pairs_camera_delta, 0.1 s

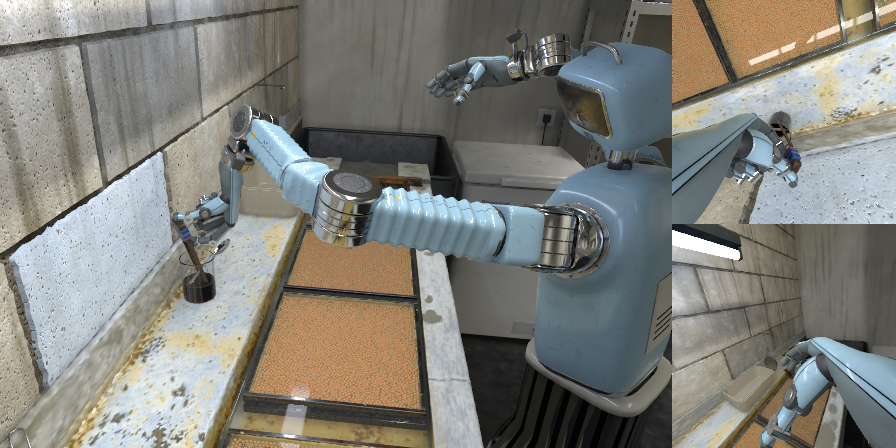R 258 -310 1179, -75 65 12, -27 -46 85, 108, tips 16 23 126, 25 155 127, 7 155 127, -11 156 122, -28 156 103. L -298 4 990, -95 27 -12, -15 -78 -61, 12, tips 18 -64 127, 17 -115 127, 7 -69 80, -9 -65 58, -22 -63 51. Camera 612, 4 -91 -42

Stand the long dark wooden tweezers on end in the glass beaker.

R: position x=+0 y=+0 z=+0 | L: position x=+0 y=+0 z=+0 grip=+1 thumb thumb_x=+0 thumb_y=+2 thumb_z=+0 index index_x=+0 index_y=-2 index_z=+0 middle middle_x=+0 middle_y=+0 middle_z=-1 ring ring_x=+0 ring_y=+0 ring_z=+0 little little_x=+1 little_y=+1 little_z=+0
